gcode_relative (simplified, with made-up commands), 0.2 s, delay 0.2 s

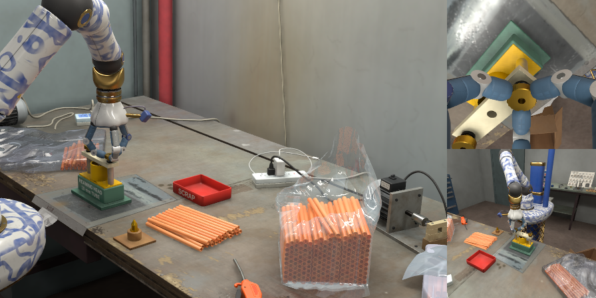R 483 152 123, 0 1 -100, -97 -23 0, 20, tips 0 -18 132, 16 8 132, -16 9 132. Base. Camera -387 -1312 718, 61 72 -32, 77 -64 2

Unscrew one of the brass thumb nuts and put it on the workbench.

G91 G1 X0.0 Y0.0 Z0.0 A-0.5 B0.1 C-5.6 S19.6
M100 (thumb) 0.0 -4.1 2.0
M100 (index) 7.1 3.0 4.0
M100 (middle) -7.0 3.0 4.0
